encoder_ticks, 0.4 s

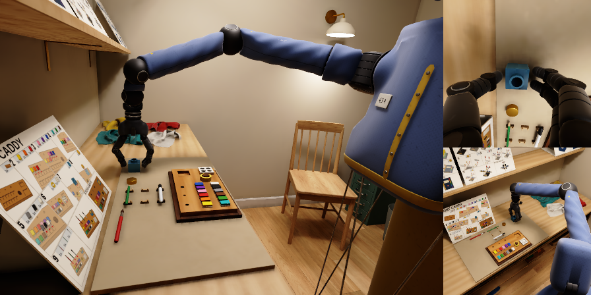R joints 104 32 -126 72 -66 19 -59, 936 -356 850, 0 -1 -100, -99 -17 0, 57, tips 0 -40 177, 15 39 178, -15 39 178. Torso joints 658. Base. Camera 740 646 1237, -15 -94 -30, -99 13 8
3230,2413,612,2869,1300,2265,1375,57,0,-40,177,15,39,178,-15,39,178,658,0,0,2048

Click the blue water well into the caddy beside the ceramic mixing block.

3231,2414,612,2870,1300,2264,1376,47,0,-35,177,15,35,178,-15,34,178,658,0,0,2048
